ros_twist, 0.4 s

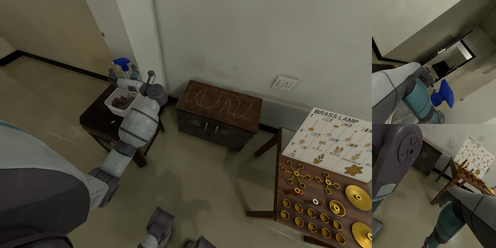R 107 -303 341, 1 0 -100, 100 0 1, 119, tips 21 -14 152, 30 130 154, 6 130 155. L 617 631 740, 60 80 0, 80 -60 -1, 86, tips 21 -5 153, 29 -111 155, 6 -111 155. Base. Head 30 58. Camera 238 34 1213, 46 26 -85, 50 -87 0

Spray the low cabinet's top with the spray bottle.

right_twist: {linear: {x: 0.000, y: 0.000, z: 0.000}, angular: {x: 0.00, y: 0.00, z: 0.00}}
right_gripper: {position: 0.119}
right_thumb: {thumb_x: 0.000, thumb_y: 0.000, thumb_z: 0.000}
right_index: {index_x: 0.000, index_y: 0.000, index_z: 0.000}
right_middle: {middle_x: 0.000, middle_y: 0.000, middle_z: 0.000}
left_twist: {linear: {x: 0.019, y: -0.015, z: 0.000}, angular: {x: 0.00, y: 0.00, z: 0.00}}
left_gripper: {position: 0.077}
left_thumb: {thumb_x: 0.000, thumb_y: -0.013, thumb_z: 0.000}
left_index: {index_x: 0.000, index_y: 0.009, index_z: 0.000}
left_middle: {middle_x: 0.000, middle_y: 0.013, middle_z: 0.000}
cmd_vel: {linear: {x: 0.000, y: 0.000}, angular: {z: 0.000}}
head: {pan: 0.00, tilt: 0.00}
